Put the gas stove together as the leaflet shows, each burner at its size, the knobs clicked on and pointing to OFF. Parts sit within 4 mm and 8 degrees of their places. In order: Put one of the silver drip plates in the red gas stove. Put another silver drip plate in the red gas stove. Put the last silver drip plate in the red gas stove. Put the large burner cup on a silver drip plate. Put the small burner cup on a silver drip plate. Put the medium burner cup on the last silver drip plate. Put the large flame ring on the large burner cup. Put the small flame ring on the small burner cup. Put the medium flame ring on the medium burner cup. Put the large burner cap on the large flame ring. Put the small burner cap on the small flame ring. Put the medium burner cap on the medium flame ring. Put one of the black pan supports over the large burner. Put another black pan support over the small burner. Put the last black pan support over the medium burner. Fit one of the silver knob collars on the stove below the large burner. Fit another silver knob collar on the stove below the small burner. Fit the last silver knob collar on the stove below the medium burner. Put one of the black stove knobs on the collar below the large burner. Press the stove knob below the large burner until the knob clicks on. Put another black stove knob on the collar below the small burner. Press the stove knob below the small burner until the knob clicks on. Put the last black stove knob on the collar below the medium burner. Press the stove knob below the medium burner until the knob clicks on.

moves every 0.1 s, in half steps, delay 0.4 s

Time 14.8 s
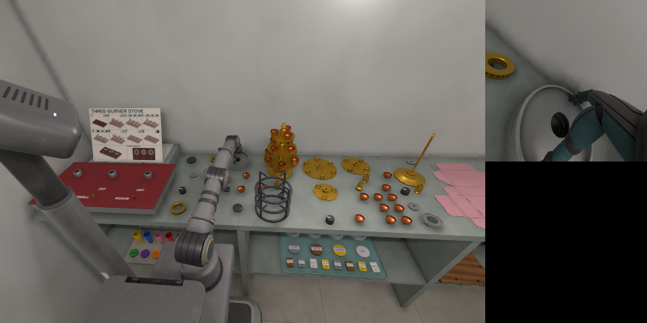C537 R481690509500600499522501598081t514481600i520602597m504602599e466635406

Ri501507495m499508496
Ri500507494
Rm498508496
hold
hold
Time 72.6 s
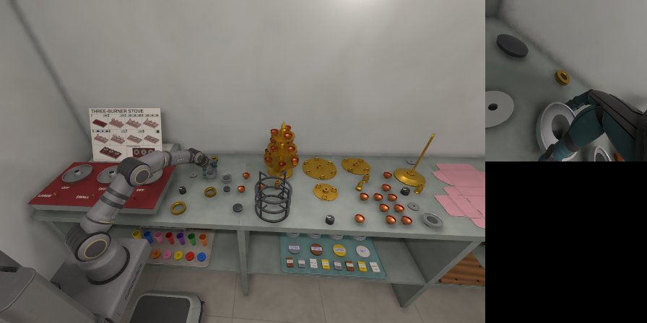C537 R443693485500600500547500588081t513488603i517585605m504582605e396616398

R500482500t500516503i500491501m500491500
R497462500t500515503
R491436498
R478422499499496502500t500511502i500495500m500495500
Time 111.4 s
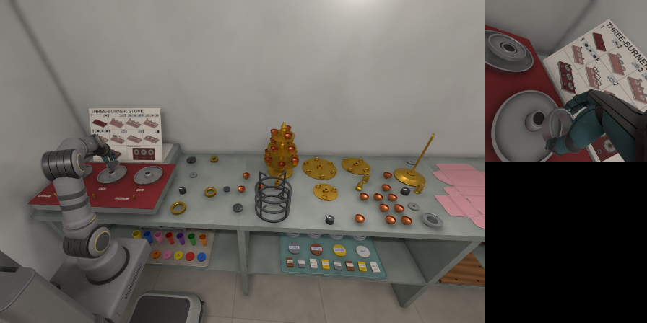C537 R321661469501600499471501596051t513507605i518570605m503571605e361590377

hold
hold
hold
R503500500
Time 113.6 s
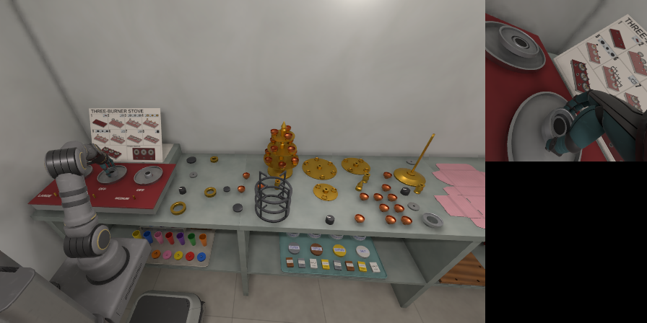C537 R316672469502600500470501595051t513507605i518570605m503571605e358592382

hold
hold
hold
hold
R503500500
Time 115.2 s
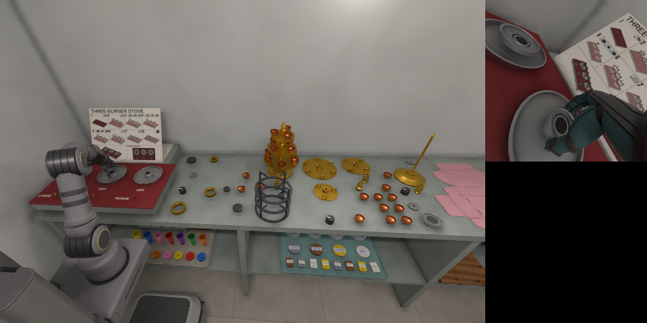C537 R316673469502600500470500595053t514506605i517571606m503571605e358592382

R503472500t499494500i500507500
R512452494500502500500t499496500
R527434488500504500500
R552426475500510500500
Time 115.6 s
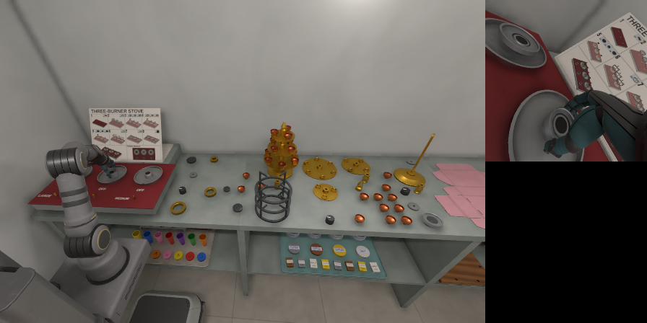C537 R316673469502600500470501595059t514503605i517575606m503574605e358592382

R574428463502514501500i501500500
R591436454502518501500
R603444448502520501500
R610454446500522500500
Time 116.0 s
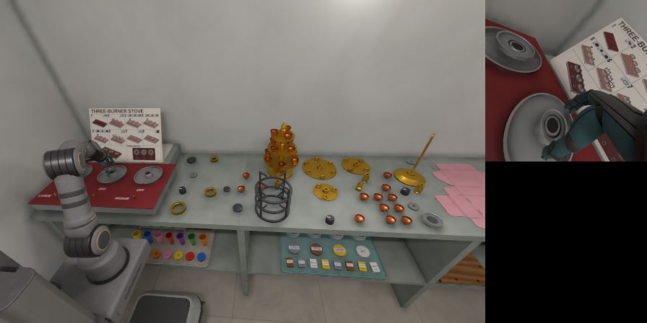C537 R318666468502600500471500596070t513498605i517580606m503580605e359590378

R614460444500522500500
R617464444500522500500
R618466442500522500500
R617468444502522501500
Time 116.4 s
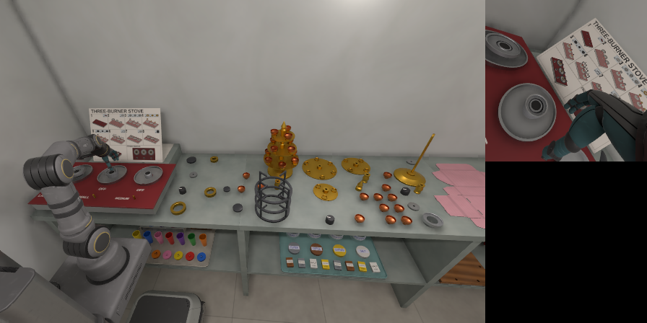C537 R335653460501600502483499598070t513498605i518580606m503581605e360585358

R614472444503522500500
R605476449501518498500e484510455
R590480456498514499500
R570484468
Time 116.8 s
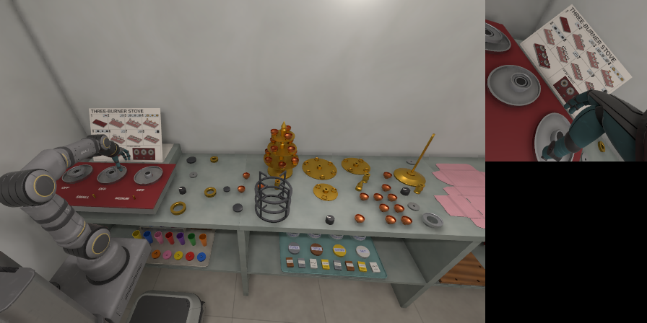C537 R353647451501600502495498600070t513498605i518580606m503581605e358585347

R550488478500504500500
R531494489
R518496493
hold
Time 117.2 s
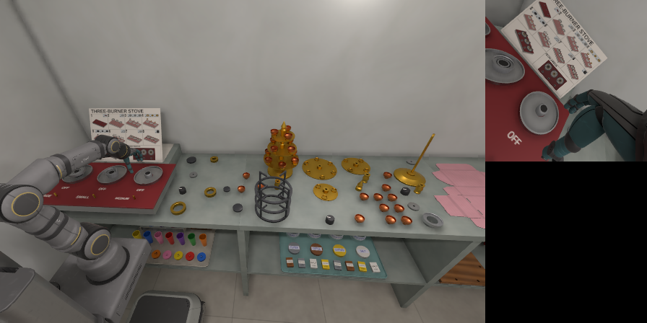C537 R372643441501600503506497600070t513498605i518580606m503581605e356587338

hold
hold
hold
B500498500
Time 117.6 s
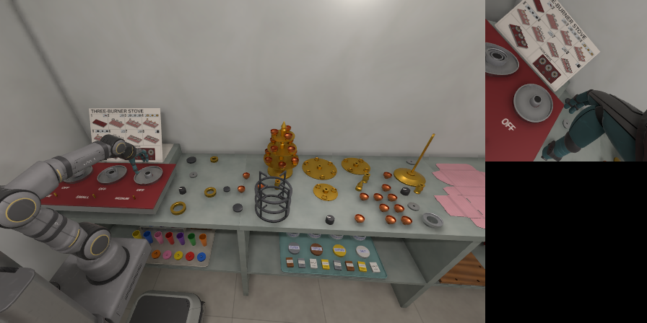C537 R379641438501600503508496600070t513498605i518580606m503581605e356588336

B500493500
B500488500
B500483500
B500478500
B500474500
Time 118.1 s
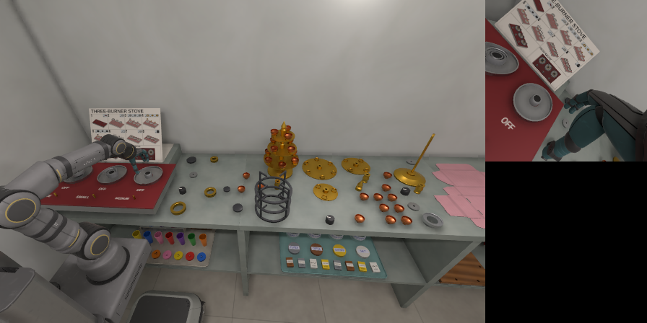C537 R379641438501600503508497600070t513498605i518580606m503581605e356588336

B500469500
B500465500
B500460500
B500456500
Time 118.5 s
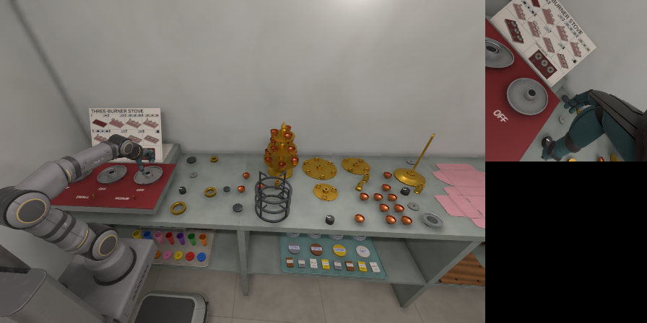C537 R387641437501600503508497600070t513498605i518580606m503581605e363588335

B500452500
B500449499
B500446499
B500442500
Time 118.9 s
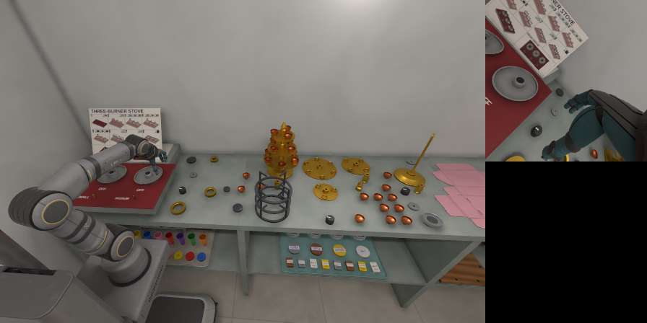C537 R403641436501600503508497600070t513498605i518580606m503581605e378588334

B500438500
B500436500
B500434500
B500431500
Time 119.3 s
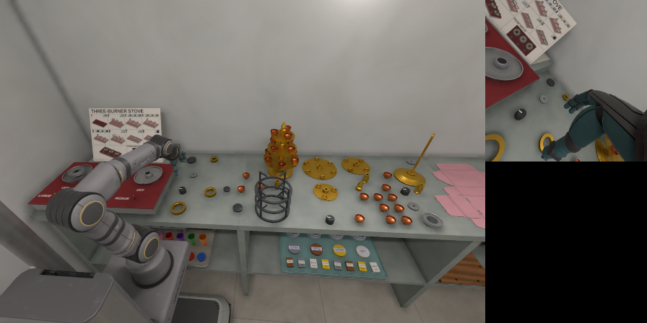C537 R426641434501600503508497600070t513498605i518580606m503581605e400588332

B500429500
B500427500
B500426500
B500425499
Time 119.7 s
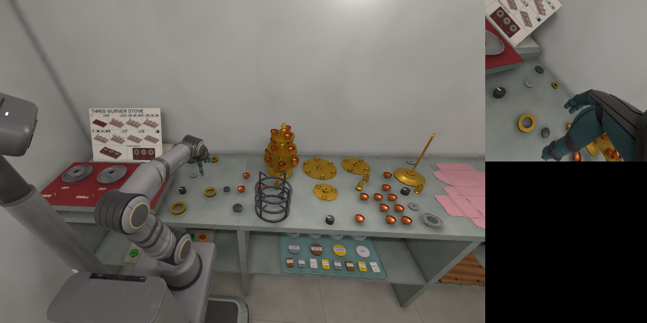C537 R453641431501600503508497600070t513498605i518580606m503581605e427588329

B500425499
B500425500
B500424500
B499424500
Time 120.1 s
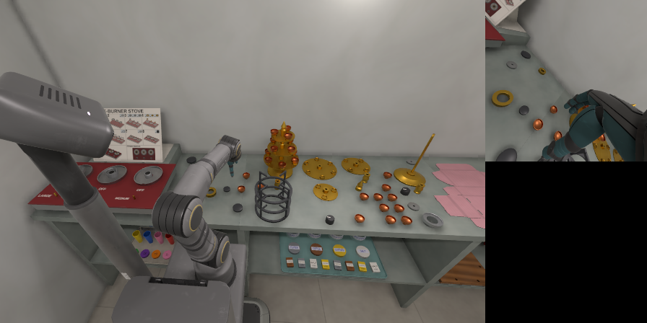C537 R485641428501600503508497600070t513498605i518580606m503581605e458588326

B499425500
B500426500
B500427499
B500429499
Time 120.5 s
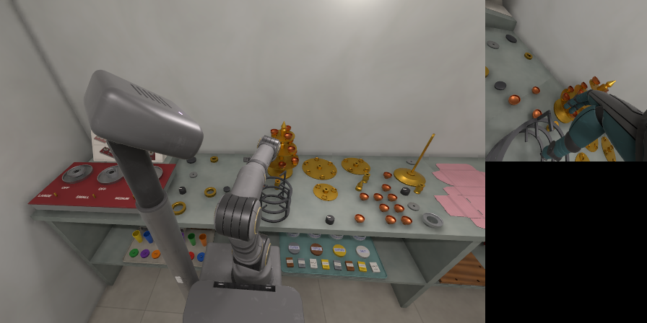C537 R518641425501600503508497600070t513498605i518580606m503581605e491588323

B500431500
B500433500
B500435500
B500437500
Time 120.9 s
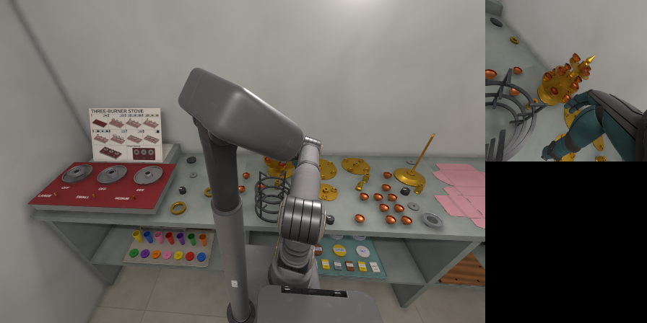C537 R554641421501600503508497600070t513498605i518580606m503581605e530588319

B500440500
B500444500
B500448500
B500451500
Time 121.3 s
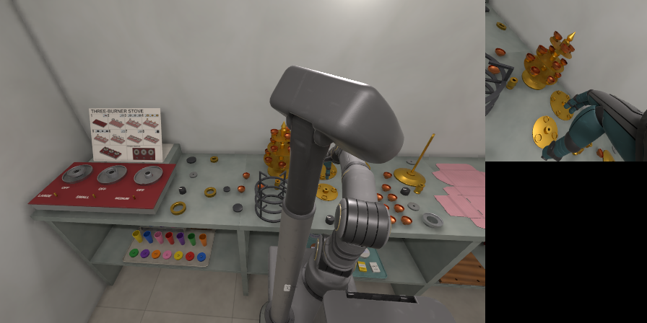C537 R578641419501600503508497600070t513498605i518580606m503581605e552588317

B500455500
B500459500
B500464499
B500468499
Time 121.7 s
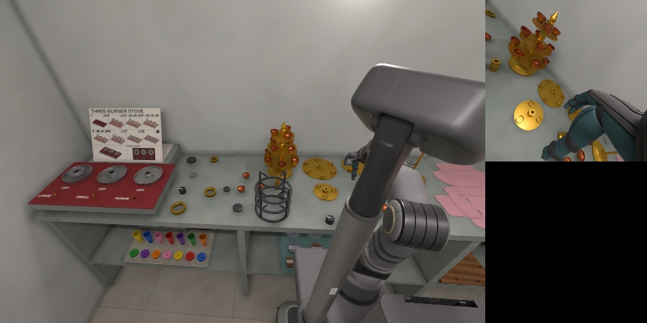C537 R602641417501600503508497600070t513498605i518580606m503581605e576588315

B500472500
B500477500
B500482500
B500487500
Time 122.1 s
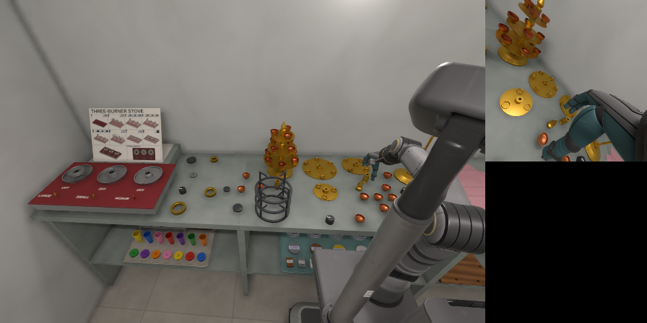C537 R620641415501600503509497600070t513498605i518580606m503581605e594588313

B500491500
hold
hold
hold
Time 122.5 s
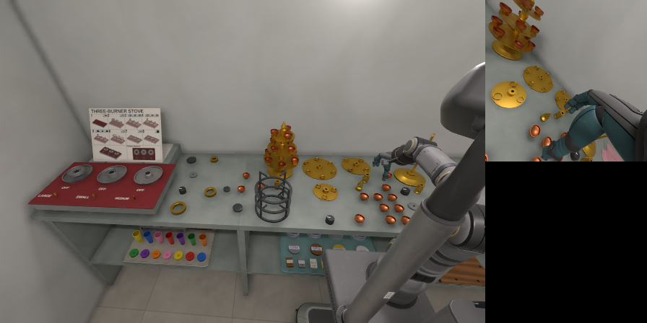C537 R629641414501600503508497600070t513498605i518580606m503581605e606588312

hold
hold
hold
R505504504
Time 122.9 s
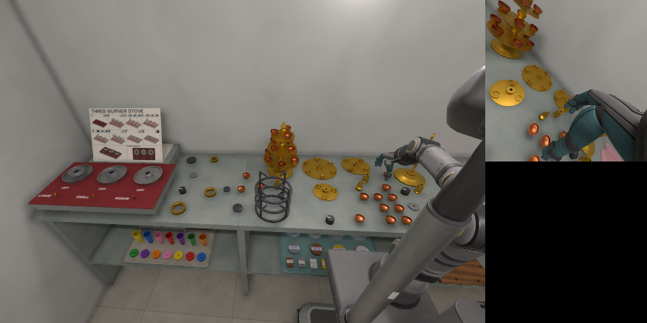C537 R630641414501600503508497600070t513498605i518580606m503581605e607588312

R516516505500500503500e500496513
R535532510501500506500e502492530
R559550512501500508500e506490545
R584568512503504510500e514490561
R612582505507510510500e525490570
R636592491511518506500e538492572
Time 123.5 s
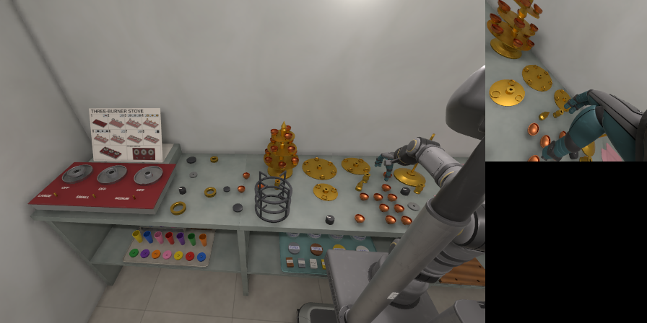C537 R631642414501600503508497600070t513498605i518580606m503581605e607587313

R653600472510526500500e550496569
R661604448506532495500
R657606427503538492500
R641602412497538490500
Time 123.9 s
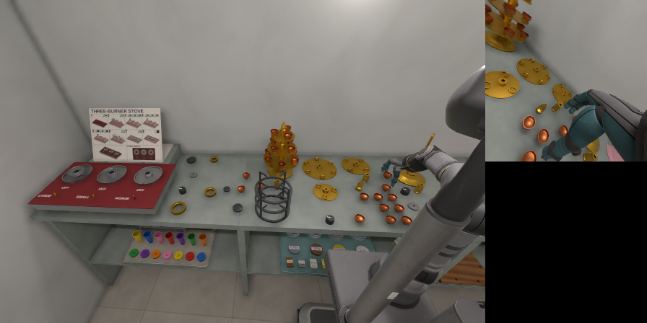C537 R644653416495600505511496599070t513498605i518580606m503581605e609586323

R612590410495534491500
R581572418490528493500e546510513
R550548442494518495500
R526524470495510496500
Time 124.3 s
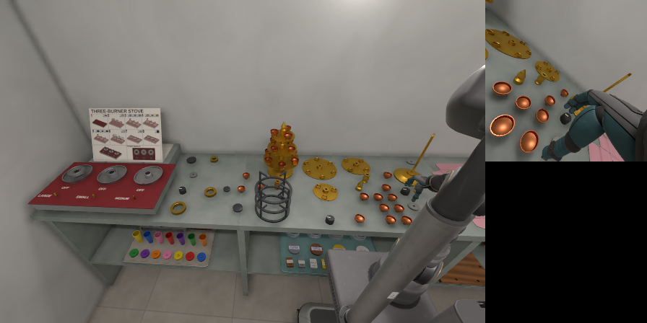C537 R672671409497599511529491595070t513498605i518580606m503581605e619585334

hold
hold
hold
hold
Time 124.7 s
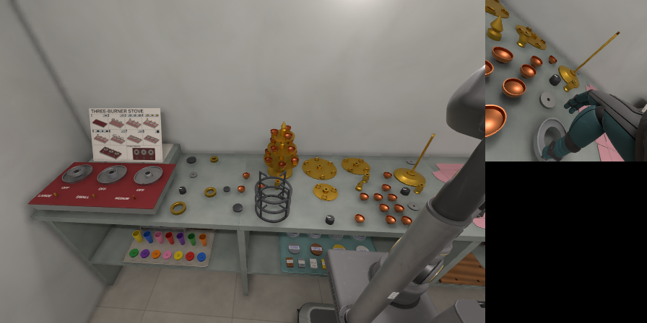C537 R689685394502600507545493589070t513498605i518580606m503581605e628587338

hold
R498498503
hold
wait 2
Rt500498500i500503500m500503500
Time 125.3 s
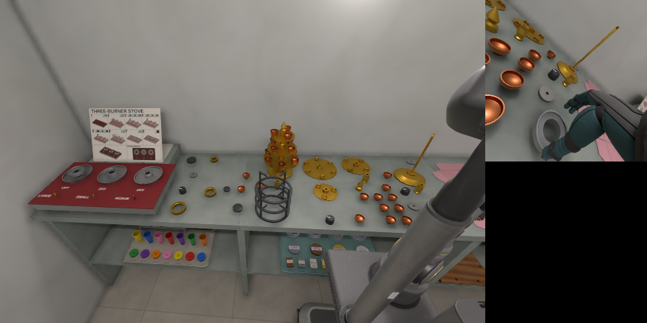C537 R690686392503600506546493588070t513498605i518580606m503581605e629587338

Rt500493499i500508499m500508500
hold
hold
hold
hold
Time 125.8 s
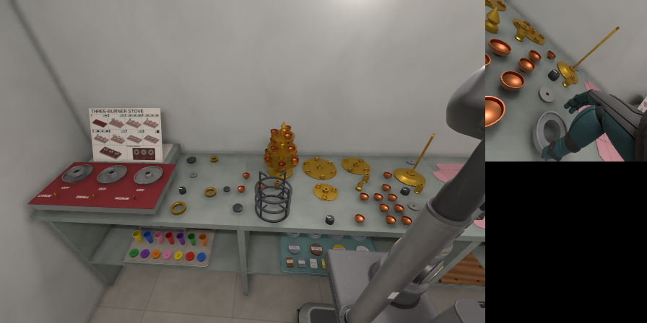C537 R689686393503600506546493588071t513497605i518581606m503581605e628587338

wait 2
R503510500
R504520498
R504532498
R503536500
R502532501
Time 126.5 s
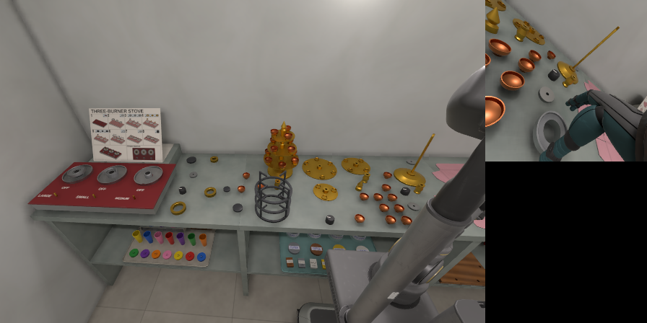C537 R689686393503600506546493588081t513491604i518588605m503588605e628587338

R502524501
hold
hold
hold
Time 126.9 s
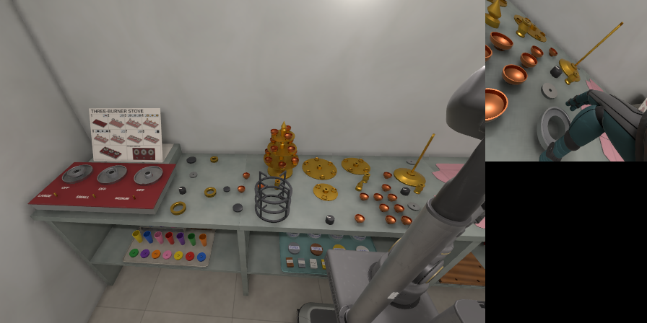C537 R690691392503600506546493588081t513491604i518588605m503588605e632589340

hold
Rt500503501i500495501m500495500
hold
Ri500494501m500495500
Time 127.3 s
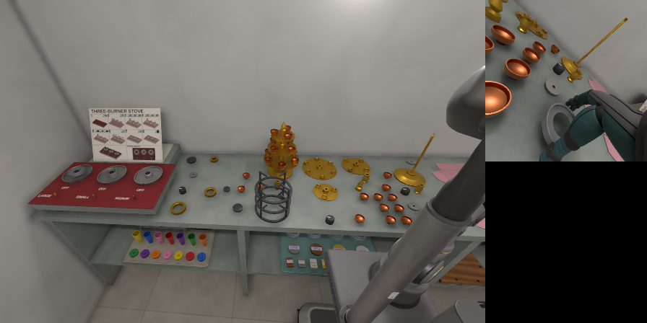C537 R690694392503600506546493588081t513491604i518588605m503588605e634590341

Rt500505500i500495500m500495500
Rt500505500m500495500
Ri500497500m500495500
Rt500504500i500496500m500495500
Rt500505500m500495500
Rt500503500i500497500m501500500
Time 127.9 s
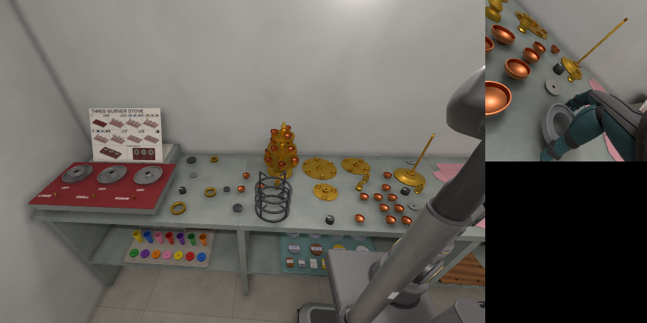C537 R690694392503600506546493588075t513494605i518581606m503583605e634590341

Rt500504501i499500500m500499500
Rt500509501i500497500m500498500
Rt500515501i500493501m500495500
Ri500492501m500494500
Ri499491501
Ri499491500
hold
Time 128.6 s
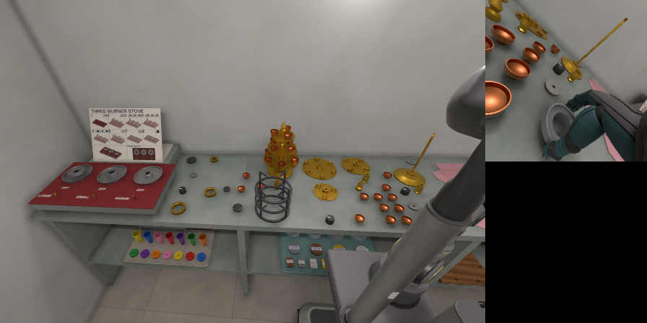C537 R690694392503600506546493588065t513500605i518578605m503578605e634590341

hold
R500488500
R499474502
R496446505
R494422508
R487402517
R478390526
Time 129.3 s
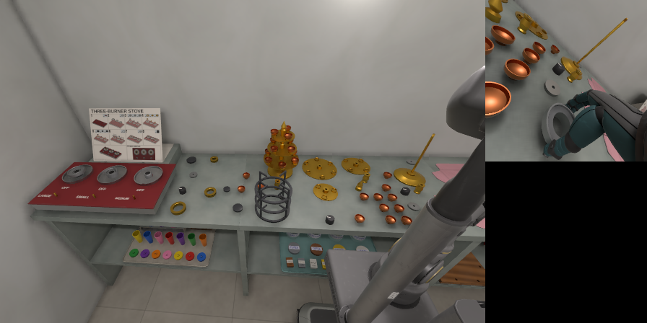C537 R690693392503600506546493588064t513501605i518577606m503578605e634589341

R468388536
R459390544
R451394553
R446400560
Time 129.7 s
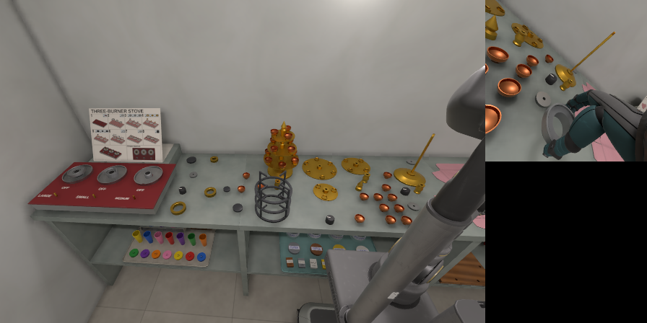C537 R689679394504600506546493588064t513501605i518577606m503578605e625587336

R443406564
R440414568
R443426564500502503500
R449440557
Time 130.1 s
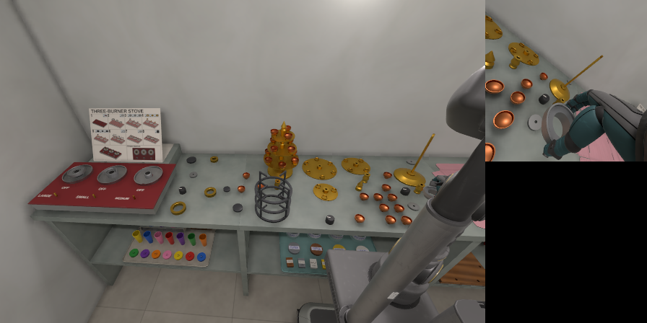C537 R681659402504600506546493588064t513501605i518577606m503578605e614585330

R461456543
R473468532500500500500
R484482521
R491490511
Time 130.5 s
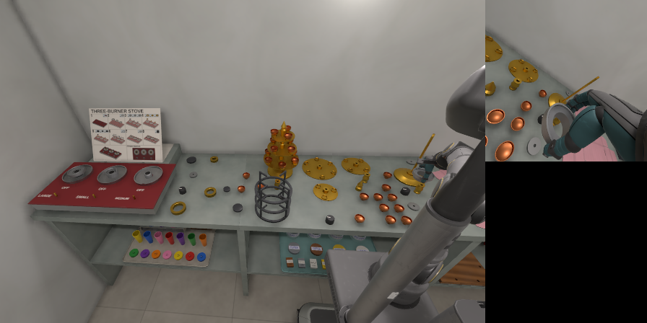C537 R670644414503600506547493588064t513501605i518577606m503578605e609585328

hold
hold
hold
R502500501
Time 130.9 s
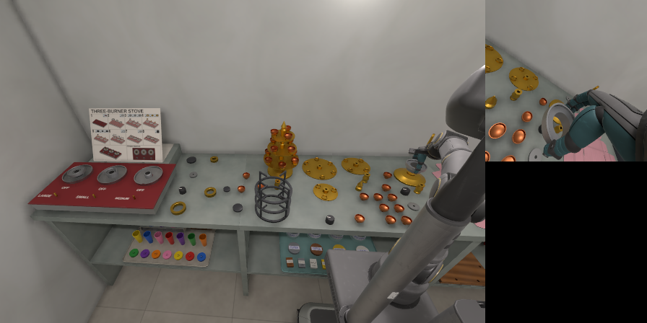C537 R665639419503600506547493588064t513501605i518577606m503578605e608585329

hold
hold
R502500501
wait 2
R502500501 B500501500
B500504500
B500508500
B500513500
B500518500
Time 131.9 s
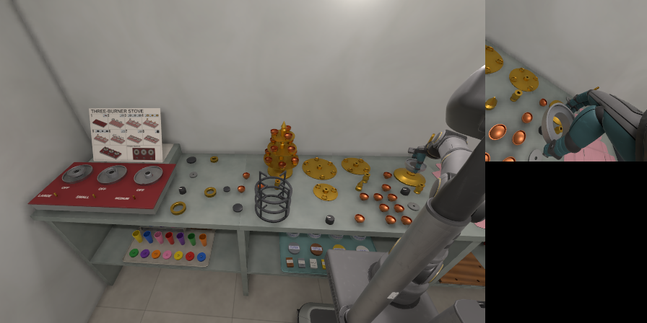C537 R665639419503600506547493588064t513501605i518577606m503578605e609585329

B500523500
B500527500
B500531500
B500535500
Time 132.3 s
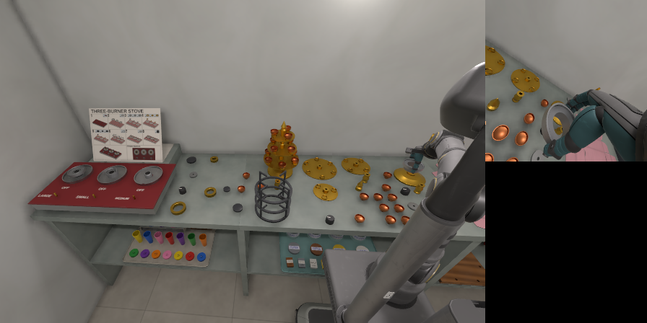C537 R662639420503600506547493588064t513501605i518577606m503578605e605585329

B500539500
B500543500
B500547500
B500550500
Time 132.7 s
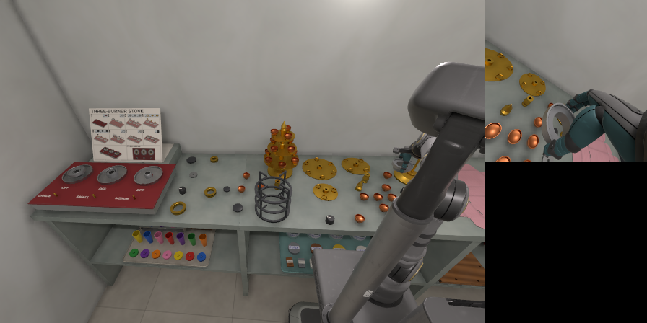C537 R651639421503600506547493588064t513501605i518577606m503578605e594585331

B500553500
B500557500
B500560500
B499562501
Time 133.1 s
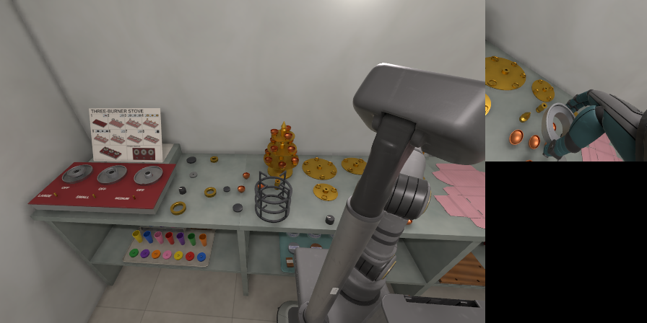C537 R630639423503600506547493588064t513501605i518577606m503578605e571585333

B499565501
B500567500
B500569500
B500571500
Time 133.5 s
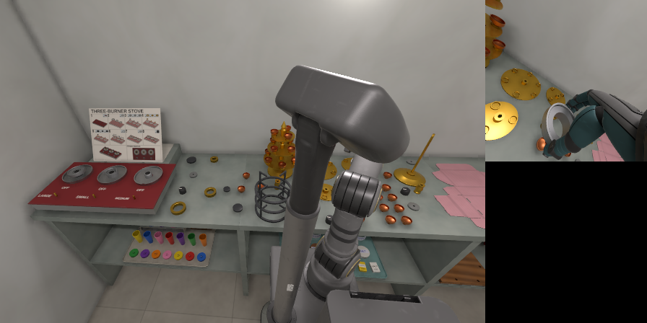C537 R605639425503600506547493588064t513501605i518577606m503578605e545585335

B500573500
B500574500
B500575500
B500576500
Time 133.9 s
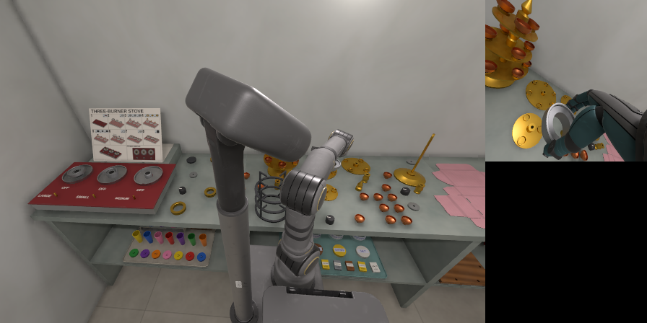C537 R576639428503600506547493588064t513501605i518577606m503578605e516585338

B500576500
B500576500
B500576500
B500576500
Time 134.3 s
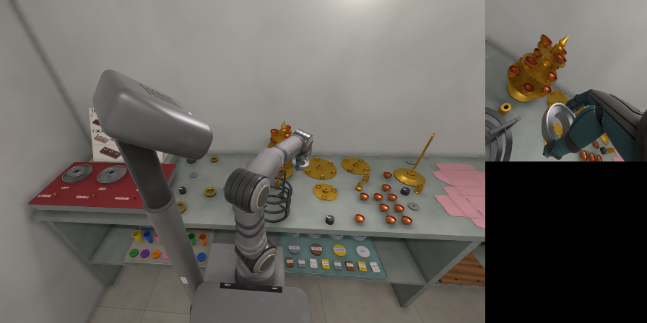C537 R548639431503600506547493588064t513501605i518577606m503578605e492585340

B500575500
B499574501
B499573501
B500572500
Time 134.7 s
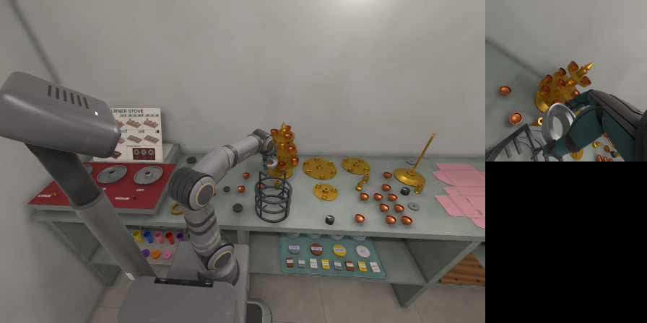C537 R515639434503600506547493588064t513501605i518577606m503578605e459585343

R502500501 B500570500
B500568500
B500565500
B500563500
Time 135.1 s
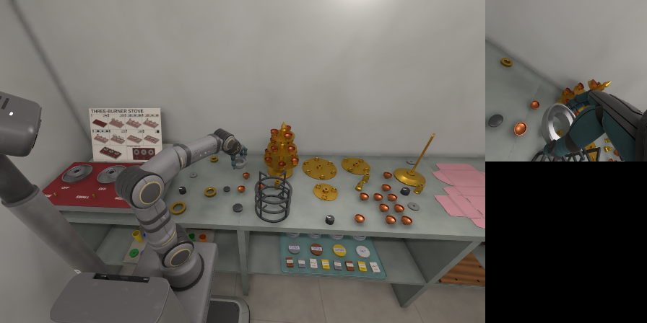C537 R483639437503600506547493588064t513501605i518577606m503578605e427585346

B500560500
B500558500
B500554500
B500551500
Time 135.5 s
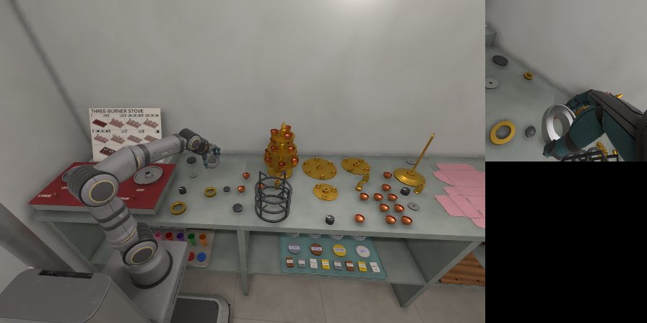C537 R454639439503600506547493588064t513501605i518577606m503578605e397585349

B500547500
B500544500
B500540500
B500536500
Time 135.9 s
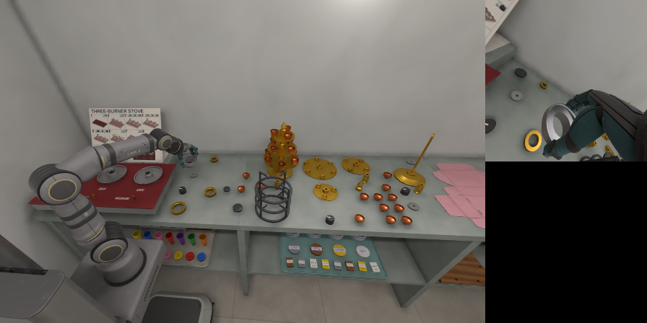C537 R429639442503600506547493588064t513501605i518577606m503578605e372585351

B500532500
B500528500
B500523500
B500518500
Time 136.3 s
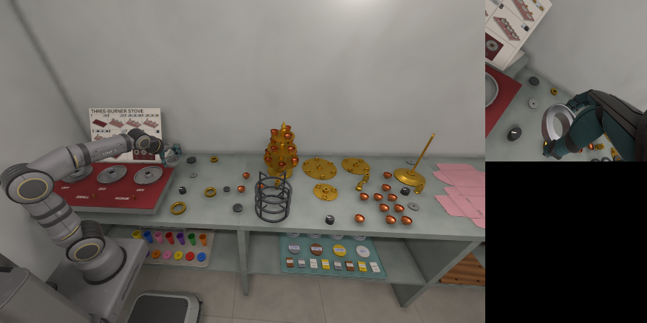C537 R409639444503600506547493588064t513501605i518577606m503578605e353585353

B500514500
B500510500
B500505500
hold
